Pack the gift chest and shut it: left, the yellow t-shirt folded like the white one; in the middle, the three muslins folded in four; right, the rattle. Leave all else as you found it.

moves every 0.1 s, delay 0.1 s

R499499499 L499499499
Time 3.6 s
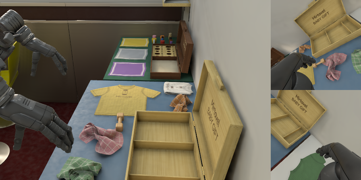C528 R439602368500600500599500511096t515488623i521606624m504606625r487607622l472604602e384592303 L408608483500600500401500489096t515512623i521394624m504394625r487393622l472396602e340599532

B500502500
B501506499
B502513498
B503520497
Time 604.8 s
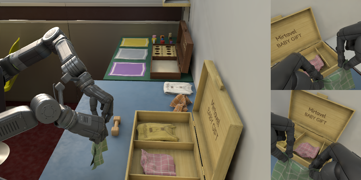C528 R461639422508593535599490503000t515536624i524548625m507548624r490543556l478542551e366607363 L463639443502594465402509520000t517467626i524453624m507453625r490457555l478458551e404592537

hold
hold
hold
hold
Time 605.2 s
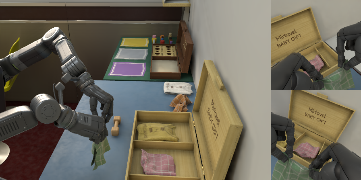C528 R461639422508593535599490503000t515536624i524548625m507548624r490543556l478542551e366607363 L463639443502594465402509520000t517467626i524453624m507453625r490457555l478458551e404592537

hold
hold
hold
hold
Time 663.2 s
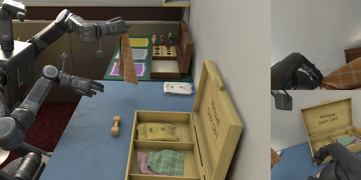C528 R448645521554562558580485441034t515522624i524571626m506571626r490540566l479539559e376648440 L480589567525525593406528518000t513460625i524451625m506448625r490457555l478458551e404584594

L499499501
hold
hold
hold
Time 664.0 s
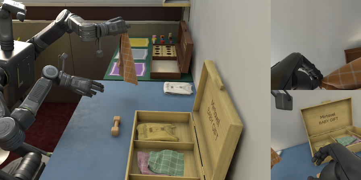C528 R448645521554562558580485441034t515522624i524571626m506571626r490540566l479539559e376648440 L480589567525525593406528518000t513460625i524451625m506448625r490457555l478458551e404584594

hold
hold
hold
hold
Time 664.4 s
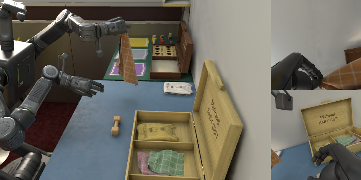C528 R448645521554562558580485441034t515522624i524571626m506571626r490540566l479539559e376648440 L480589567525525593406528518000t513460625i524451625m506448625r490457555l478458551e404584594

hold
hold
hold
hold
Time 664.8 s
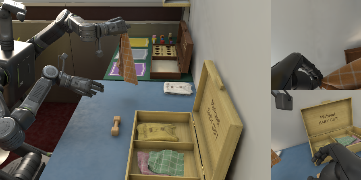C528 R448645521554562558580485441034t515522624i524571626m506571626r490540566l479539559e376648440 L480589567525525593406528518000t513460625i524451625m506448625r490457555l478458551e404584594

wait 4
Le505506500
Le510513503
Le512517504
Le512518502
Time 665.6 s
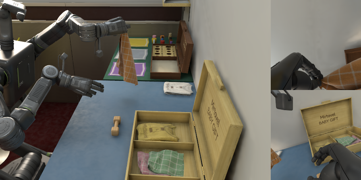C528 R448645521554562558580485441034t515522624i524571626m506571626r490540566l479539559e376648440 L480589567526525593406528518000t513460625i524451625m506448625r490457555l478458551e406586595

Le511518500
R499498502500501499500t500497500i500503500m500503500 Le509516499
R498499504501502499500t500491500i500509500m500509500 L499499500
R497500508502503499500 L499499499e503508496
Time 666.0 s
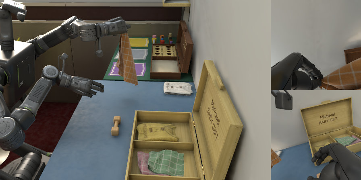C528 R448645522555561557579485441037t515521624i524573626m506573626r490540566l479539559e377649441 L480589567525526593406528518000t513460625i524451625m506448625r490457555l478458551e411593596

R496501512503506499500 L498499498
R496501516504508498500 L498499498
R495502519505510497500 L498499497
R495503522506511497500e526500524 L498499496
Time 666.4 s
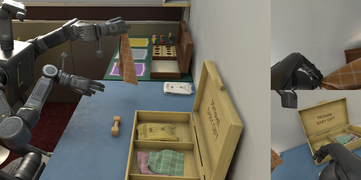C528 R447645525560558555574486434051t515514624i524580626m506580626r490540566l479539559e381651445 L480589566525525593406528518000t513460625i524451625m506448625r490457555l478458551e411595595

R495502522506511496500e528469517 L498499495
R496501520505510496500e527449514 L498499495
R497501518505511496500e527451521 L498499495
R498502518505511496500e526464530 L498499496
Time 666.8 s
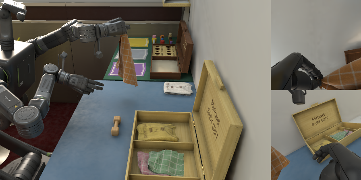C528 R446647534572549549561489421051t515514624i524580626m506580626r490540566l479539559e395637457 L480589563525525593406528518000t513460625i524451625m506448625r490457555l478458551e410595591

R499503520505511496500e525476536 L499499495
R499503520505511496500e523482539 L499499495
R499503521505511496500e521463544 L498499495
R500502521505511495500e516438551 L498499495499500500500
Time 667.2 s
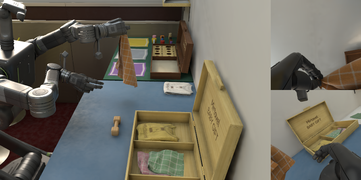C528 R446648542582541540547492412051t515514624i524580626m506580626r490540566l479539559e405625473 L480589561525525593406528518000t513460625i524451625m506448625r490457555l478458551e409596588

R501500519504511494500e508433557 L498498495
R502501517504512495500e503450555 L498498496
R503502517505512495500e500465554 L498499495
R504503517505511494500 L498500494
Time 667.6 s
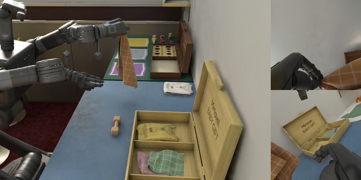C528 R447649549591531528531494405051t515514624i524580626m506580626r490540566l479539559e407603497 L479589558525526593406528518000t513460625i524451625m506448625r490457555l478458551e408596584

R505501518504511493500e496483550 L498499495e497501495
R505502517503511494500e494486549 L498499495e498503491
R504500516503510494500e494492541 L498498496e497503491
R503502513503508495500e496501531 L499500496e497503493
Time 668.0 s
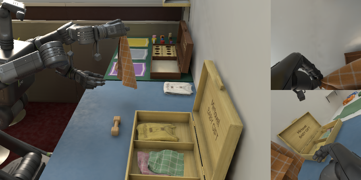C528 R450649556597520514515498401051t515514624i524580626m506580626r490540566l479539559e406598516 L479589556525526593405528518000t513460625i524451625m506448625r490457555l478458551e406597581

R504499509502506496500e496500523 L499498496
R502500506501504498500e497500515 L498498497
R500500503500502499500
R499500501500501499500
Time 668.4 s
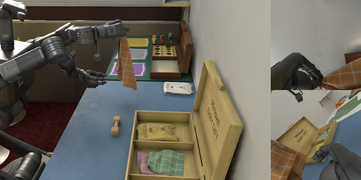C528 R452650559599515506507500400051t515514624i524580626m506580626r490540566l479539559e404598523 L479589554525526593406528518000t513460625i524451625m506448625r490457555l478458551e406597580

hold
R499499500
hold
hold
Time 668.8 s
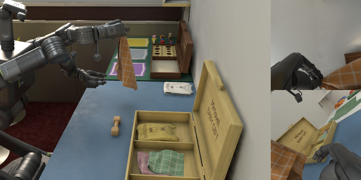C528 R452650559599514506506500400051t515514624i524580626m506580626r490540566l479539559e404599523 L479589554525526593406528518000t513460625i524451625m506448625r490457555l478458551e406597580

hold
hold
hold
hold
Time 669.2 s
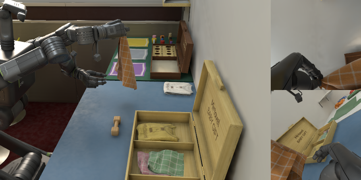C528 R452650559599514506506500400051t515514624i524580626m506580626r490540566l479539559e404599523 L479589554525526593406528518000t513460625i524451625m506448625r490457555l478458551e406597580

hold
hold
hold
hold
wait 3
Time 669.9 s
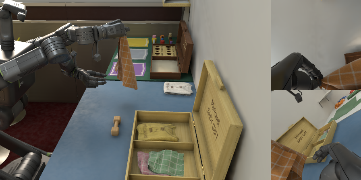C528 R452650559599514506506500400051t515514624i524580626m506580626r490540566l479539559e404599523 L479589554525526593406528518000t513460625i524451625m506448625r490457555l478458551e406597580

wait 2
R501498500
R503498499t500494500i500506500m500505500
R505497498500501499500t500489500i500511500m500511500
R506497497500502499500t500489500i500511500m500511500e503505496
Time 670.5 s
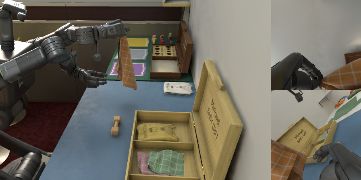C528 R453650559599514506506500400058t515510624i524584626m506583626r490540566l479539559e404598523 L479589554525526593406528518000t513460625i524451625m506448625r490457555l478458551e406597580

R508496497e504506493
R510496496500502499500e504506493
R512497497e503505495
R512498498500502499500e504506496
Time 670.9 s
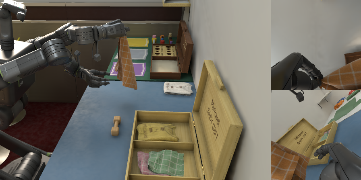C528 R457648557599513503503500400076t515501624i524592626m506592626r490540566l479539559e406600521 L479589554525526593406528518000t513460625i524451625m506448625r490457555l478458551e405597580

R511498498500502499500e503507496
R511497498500502499500e503507496
R512498499500502500500e504510496
R512499500500502500500e504511498
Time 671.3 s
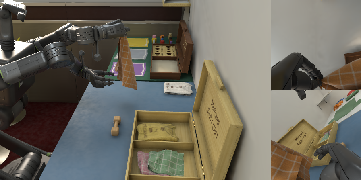C528 R463648556599512500500500400076t515501624i524592626m506592626r490540566l479539559e407604519 L479589554525526593406528518000t513460625i524451625m506448625r490457555l478458551e405597580

R512500500500502500500e503509498
R512499500500502500500e503510500
R512498500e503509497
R512499499e503509497
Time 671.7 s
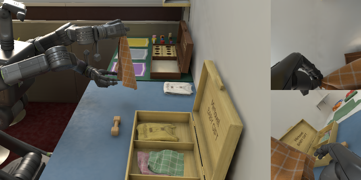C528 R469648556599513497497500400076t515501624i524592626m506592626r490540566l479539559e408608519 L479589554525526593406528518000t513460625i524451625m506448625r490457555l478458551e406597580

R512499497e504511493
R511498494e504511490
R507500492e504511488
R503498491e503508487
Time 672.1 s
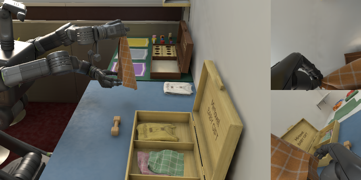C528 R473648554599513497497500400076t515501624i524592626m506592626r490540566l479539559e410612515 L479589554525526593406528518000t513460625i524451625m506448625r490457555l478458551e405597580

R499499489e503507487
R497499487e502504485
R496499487
R495498487
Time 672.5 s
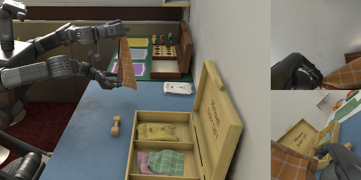C528 R473648549599513497497500400076t515501624i524592626m506592626r490540566l479539559e411613510 L479589554525526593406528518000t513460625i524451625m506448625r490457555l478458551e406597580

R495498489500499499500
R495498491e498492492
R495498495500499500500e498491499
R496498497e498491500
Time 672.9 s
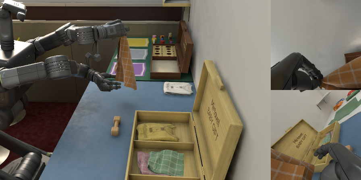C528 R471648544599512498498500400076t515501624i524592626m506592626r490540566l479539559e410610505 L479589554525526593406528518000t513460625i524451625m506448625r490457555l478458551e406597580

hold
hold
hold
hold
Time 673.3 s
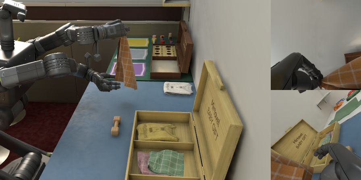C528 R471648544599512499499500400076t515501624i524592626m506592626r490540566l479539559e410609505 L479589554525526593406528518000t513460625i524451625m506448625r490457555l478458551e406597580

hold
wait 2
R498499502t500502500m500498500
R498499503t500505500i500497500m500495500
R497500504
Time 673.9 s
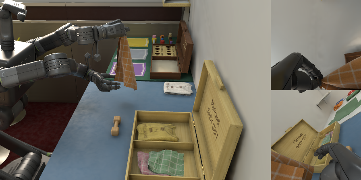C528 R471648544599512498498500400076t515502624i524592626m506592626r490540566l479539559e410609506 L479589554525526593406528518000t513460625i524451625m506448625r490457555l478458551e406597580

R497500504t500505500i500497500m500495500e501505499
R498499504t500505500i500497500m500495500e501505499
R498499504i500497500m500495500
R498499504t500504500i500497500m500495500
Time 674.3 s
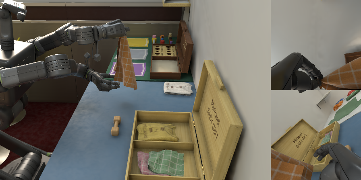C528 R470648546599513499499500400063t515509624i524588626m506585626r490540566l479539559e410611506 L479589554525526593406528518000t513460625i524451625m506448625r490457555l478458551e406597580

R498499504t500504500i500497500m500495500
R498499504t500504500i500496500m500494500
R498499504t500504500i500496500m500494500
R499499504t500504500i500496500m500494500
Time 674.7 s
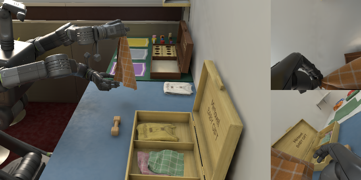C528 R470648547599512498498500400052t515513624i524584626m506578626r490540566l479539559e410611508 L479589554525526593406528518000t513460625i524451625m506448625r490457555l478458551e406597580

R499499504t500504500i500496500m500494500
R499499505t500504500i500495500m500494500
R499499505t500504500i500495500m500494500
R499499505t500504500i500494500m500494500
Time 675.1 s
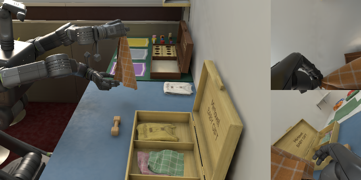C528 R470648549599512498498500400041t515518624i524578626m506570626r490540566l479539559e410611509 L479589554525526593406528518000t513460625i524451625m506448625r490457555l478458551e406597580

R499499504t500504500i500494500m500494500
R499499504t500504500i500494500m500494500
R499499504t500504500i500494500m500494500
R499498504t500505500i500493500m500494500
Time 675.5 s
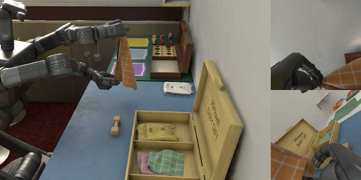C528 R470648551599512498498500400029t515523624i524570626m506562626r490540566l479539559e410612511 L479589554525526593406528518000t513460625i524451625m506448625r490457555l478458551e406597580

R499498504t500505500i500493500m500494500
R499499505t500505500i500493500m500494500
R499499505t500505500i500493500m500494500e499498506
R499499504t500505500i500493499m500494499
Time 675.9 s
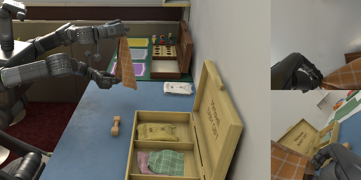C528 R470648552599512499498500400016t515528625i524563626m506555626r490540566l479539559e410612512 L479589554525526593406528518000t513460625i524451625m506448625r490457555l478458551e406597580

R499498503t500505500i500493499m500493499
R499499502t500505500i500494500
Rt500506500i500495500
R499499501t500506500i500495500
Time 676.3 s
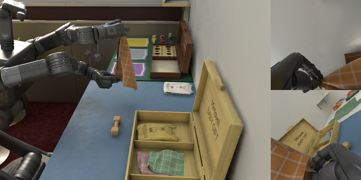C528 R470648553599512498498500400001t515535625i524554626m506547625r490540566l479539559e410611514 L479589554525526593406528518000t513460625i524451625m506448625r490457555l478458551e406597580

Rt500506500i500494499
Rt500508499
Rt499509499
Rt500510497i498496499m499495498
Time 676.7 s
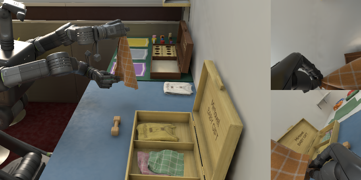C528 R470648553599512498498500400000t515538626i525549625m507549627r490540566l479539559e410611514 L479589554525526593406528518000t513460625i524451625m506448625r490457555l478458551e406597580

Rt502522492i496490496m498489494r500500498l500500498
Rt503533484i494485493m498483490r500500497
Rt504535482i494483492m499483489r500500497l501500497
Ri493483492r500500497
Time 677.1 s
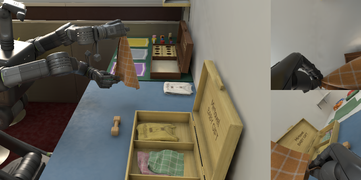C528 R470648553599512499498500400000t516542625i525549625m504545625r490540564l479540558e410611514 L479589554525526593406528518000t513460625i524451625m506448625r490457555l478458551e406597580

Rr500500497l501500498
Rr500500497l500500498
Rr500500497l500500498
Rl500500498
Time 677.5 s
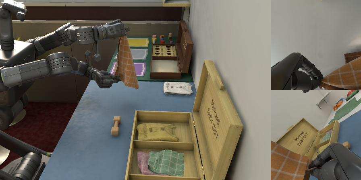C528 R470648553599512499499500400000t516542625i525549625m506546625r490540561l479540555e410611514 L479589554525526593406528518000t513460625i524451625m506448625r490457555l478458551e406597580

Rr500501497l500501498
Rl500501498
hold
Rr499501499l500501499
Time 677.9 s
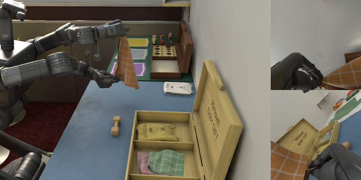C528 R470648553599512499499500400000t516542625i525549625m506546625r490541557l479541552e410611514 L479589554525526593406528518000t513460625i524451625m506448625r490457555l478458551e406597580

Rl500501499
Rr500501499
Rr500502499
hold
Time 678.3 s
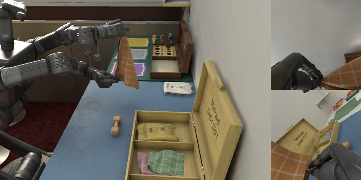C528 R470648553599512499498500400000t516542625i525549625m506546625r490541556l478542551e410611514 L479589554525526593406528518000t513460625i524451625m506448625r490457555l478458551e406597580

hold
R499499500500499501500 L498499503499501500500
R499499498500498502500e501502492 L499500506498502501500
R499498497499497503500e502504487 L499500510496503501500
R499498495499496503500 L499500512495505502500
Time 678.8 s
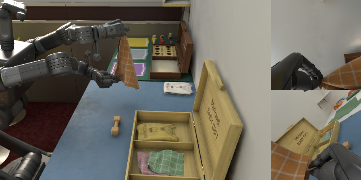C528 R470648553599514500500500400000t516542625i525549625m506546625r490543556l478542551e410611512 L479589555526528592406528519000t513460625i524451625m506448625r490457555l478458551e407596582

R499497495499494504500 L499500515494507502500
R499495494499493506500e497487484 L498499518492507503500t504479492i497508497m499509496
R498496494499493506500e495483485 L498500519492507503500t503481493i497507497e507494537
R498496494499493506500e494482486 L498501518492507503500e505493534
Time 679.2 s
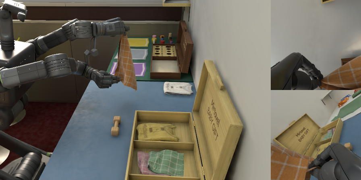C528 R470648551597522509509499400000t516542625i525549625m506546625r490543556l478542551e409607504 L479590562534538586407526526000t513460625i524452625m505448625r490457555l478458551e412594599

R498495494499494507500 L498501517492507503500e504495533
R498496494498494507500 L498502516491508504500m501508496
R499496494498494507500 L499502515492507504500
R499496494498494506500 L499502514492507504500
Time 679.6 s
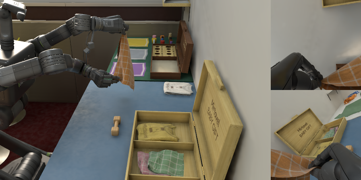C528 R469647549594531517518498402000t516542624i525549625m506546625r490543556l478542551e407602498 L479592568542549576409526533000t513461625i523452625m506449625r490457555l478458551e413593612

R498494495498494506500 L498501513492507504500
R497494495498495507500 L498501512492507505500
R497494495498495507500 L498501512492506505500
R496494496498494506500 L498502512491506505500
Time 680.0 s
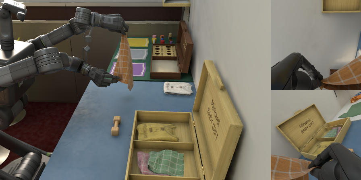C528 R468645547589540523527497404000t516542624i525549625m506546625r490543556l478542551e405598491 L479593573545560566411524539000t513461625i523453625m507449625r490457555l478458551e414595623

R495494496498494506500 L498502511491506505500
R494493495497494507500 L498502511492506505500
R494492495497494507500 L498502511492506505500
R493492496497494507500 L498502510491507505500
